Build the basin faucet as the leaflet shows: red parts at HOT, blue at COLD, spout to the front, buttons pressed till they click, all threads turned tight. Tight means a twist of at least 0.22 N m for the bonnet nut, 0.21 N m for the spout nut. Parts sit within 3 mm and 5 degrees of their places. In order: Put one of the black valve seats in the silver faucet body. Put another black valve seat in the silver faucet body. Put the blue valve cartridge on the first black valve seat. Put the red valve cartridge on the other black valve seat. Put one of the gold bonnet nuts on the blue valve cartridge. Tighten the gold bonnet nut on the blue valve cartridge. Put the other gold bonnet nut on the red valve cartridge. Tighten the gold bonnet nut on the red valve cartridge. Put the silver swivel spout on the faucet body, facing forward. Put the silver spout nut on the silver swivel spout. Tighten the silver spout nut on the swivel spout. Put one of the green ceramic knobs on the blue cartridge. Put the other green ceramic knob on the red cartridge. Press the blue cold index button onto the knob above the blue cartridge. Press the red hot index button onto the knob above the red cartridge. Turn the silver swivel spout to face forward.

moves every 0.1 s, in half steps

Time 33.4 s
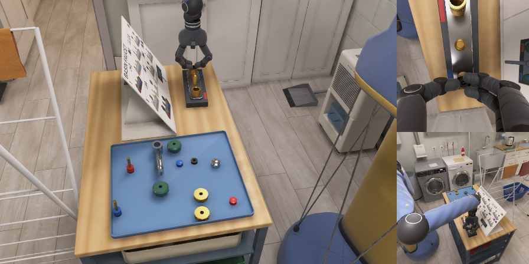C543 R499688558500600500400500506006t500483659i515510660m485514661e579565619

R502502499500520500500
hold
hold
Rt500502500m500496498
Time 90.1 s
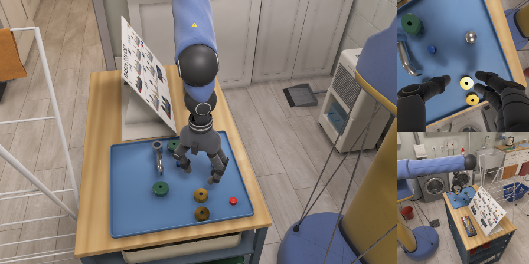C543 R506683411501600501595500468052t500462676i515537678m485536678e497550509

R506506446498482501500
R505504468498486501500
R503500485
hold
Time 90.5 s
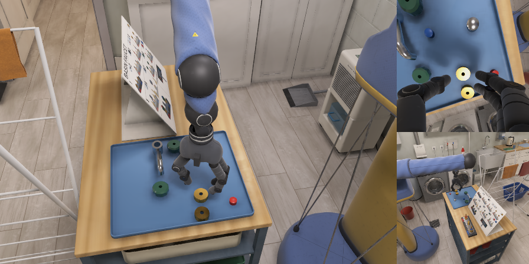C543 R507684405500600500597500476052t500462676i515537678m485536678e496552500

hold
R502518495e499510494
R500536491
R501544493
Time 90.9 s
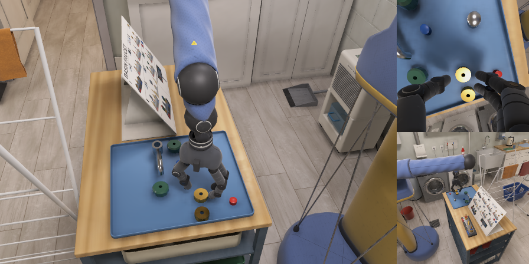C543 R506690404500600500597500476052t500462676i515537678m485536678e496554498

R501540497
R504530500
R504520500
hold
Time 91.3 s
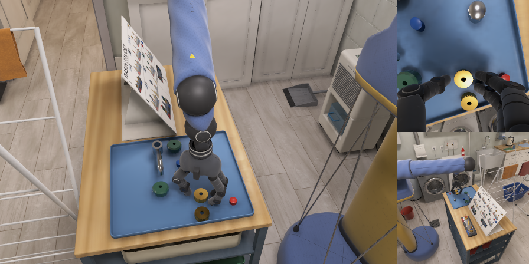C543 R506696404500600500597500476052t500462676i515537678m485536678e495559497

hold
R502498499
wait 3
R504496502t500505500i500495500m500496500
R503496505
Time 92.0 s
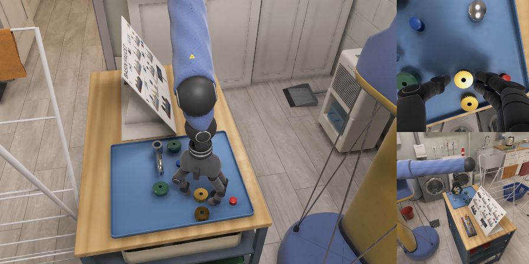C543 R506696404500600500597500476050t500463676i515536678m485536678e495559498

R502498503t500505500i500495500m500496500
Rt500505500i500495500m500496500
Rt500505500i500495500m500496500
Rt500505500i500495500m500496500
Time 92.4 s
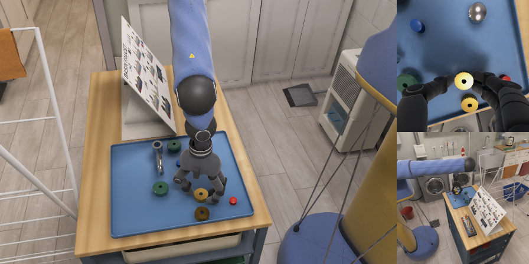C543 R506696404500600500597500476038t500470676i515529678m485531678e495559498

Rt500505500i500495500m500496500
Rt500499500i500499500m500496500
Rt500499500m500496500
Rt500505499i500496499m500498500
Rt500510497i500493498m500496499
Rt500510497
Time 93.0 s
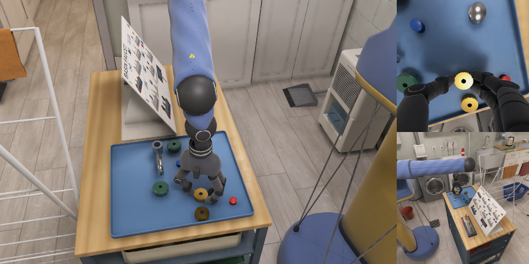C543 R506696404500600500597500476032t500472677i515527678m485527678e495559498

Rt500510497i500493498m500495498
Rt500509498
R503496498
R503488498
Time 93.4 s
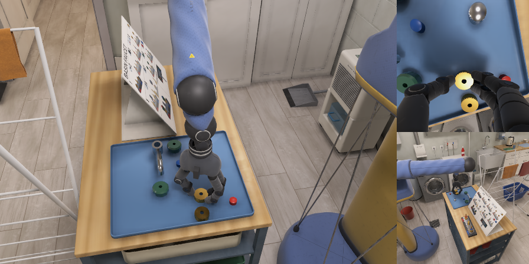C543 R506696404500600500597500476031t500473676i515527678m485527678e496559498

R502478499
R501466502
R502454508500498500500e502470512
R501448527500490500500t500509497i500492498m500494498e504460532
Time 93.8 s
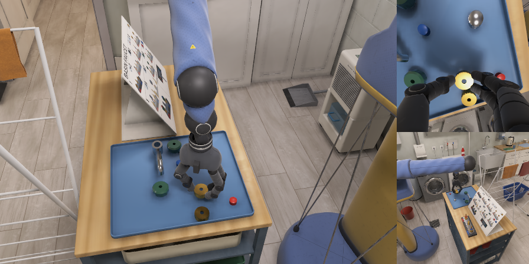C543 R506690405500600500597500477031t500473677i515527678m485527678e496555500

R499448551500480500500t500511496i500491497m500493498
R498456577500472500500t500512496i500490497m500492498
R496466594500466500500
R496474599502462499500e522474596
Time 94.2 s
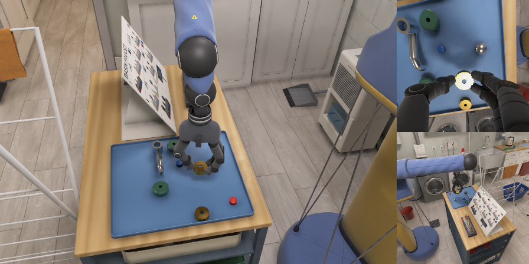C543 R505681421500600499600500497031t500473676i515527678m485527677e499547518

R496478599502462499500e526474595
R498480598502464499500e530482598
R497480600502464499500e536486604
R497482600502462499500e540488599
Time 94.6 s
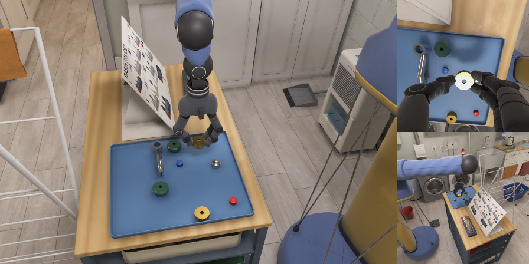C543 R504677444500600500597500525031t500473676i515527678m485527677e505542539

R495480601500462500500e547490600
R497480600500464500500e551492598
R496480599503464501500
R497480600503462501500
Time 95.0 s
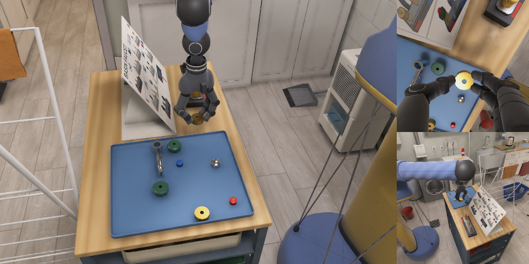C543 R503673466500600499585500552031t500473676i515527678m485527677e517540562

R497482600502462499500
R497482600502464499500e567504591
R497482600503464501500e570506587
R497480600501462502500e576512586
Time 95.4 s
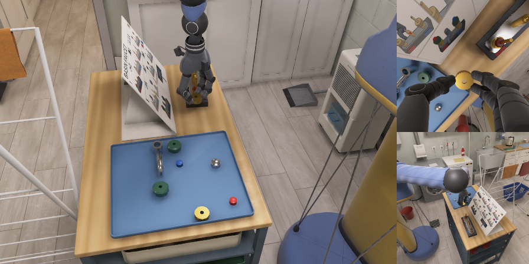C543 R502670489500600500567500574031t500473676i515527678m485527677e532541583

R496480599500464500500
R497480600502464499500
R496480599503462501500
R494480600503462501500
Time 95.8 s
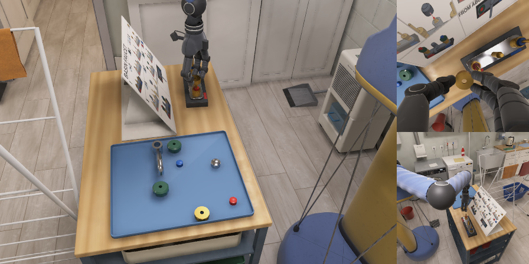C543 R501666512500600499543501590031t500473676i515527678m485527677e550546601

R495480601503464501500
R497480600503464501500
R498482593503466501500
R498486561503476501500
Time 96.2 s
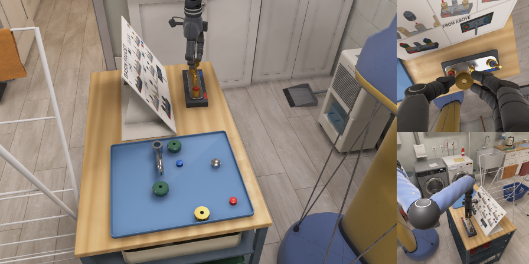C543 R500663534500600499517501599031t500473676i515527678m485527678e569555613

R499492526
R499494507503496498500
R500494504502496499500
R502494508
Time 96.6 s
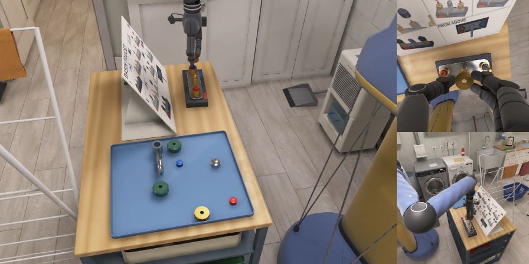C543 R499662538500600500511500599031t500473676i515527678m485527678e571556615

R504496511501498502500
R503494510501496502500
R502494508502496499500
R499494507502496499500
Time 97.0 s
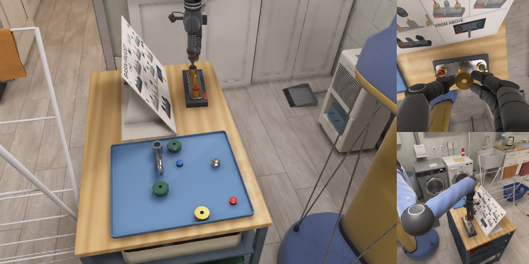C543 R500662541500600500508500600031t500473676i515527678m485527678e573557615

R499496507500496500500
R502496508500496500500
R503494510
R503494510501496502500
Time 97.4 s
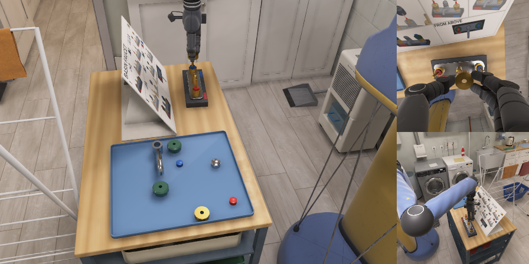C543 R499662543501600500506500600031t500473676i515527678m485527678e574558616

R502494508
R502494508500496500500
R502494508
R503494510500496500500
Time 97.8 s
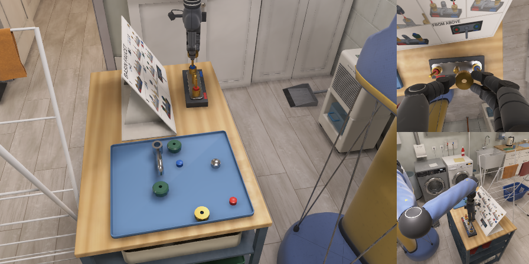C543 R499661545500600500503500600031t500473676i515527678m485527678e576559617

R501494511
R500494509500496500500e506500503
R501496506e504500502
R503496505501496502500e504502502
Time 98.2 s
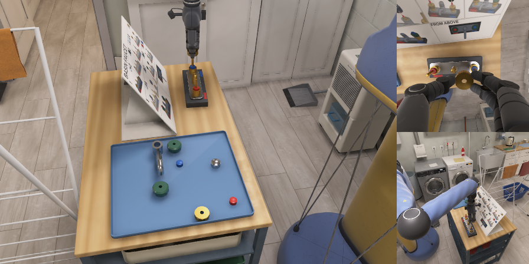C543 R499661547500600500500500600031t500473676i515527678m485527678e577559618

Re504504502
R502496499500500500500
hold
hold
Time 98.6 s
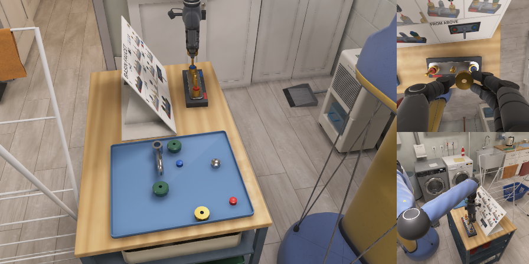C543 R499661548500600500499500600031t500473676i515527678m485527678e577559618

hold
hold
Re500488500
R503498498e500480500
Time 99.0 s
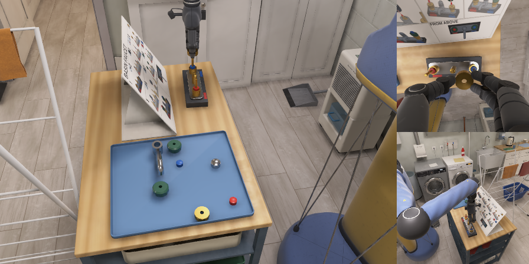C543 R499661548500600500499500600031t500473676i515527678m485527678e577558618

Re499474498
Re499472498
Re497466499
Re497462499
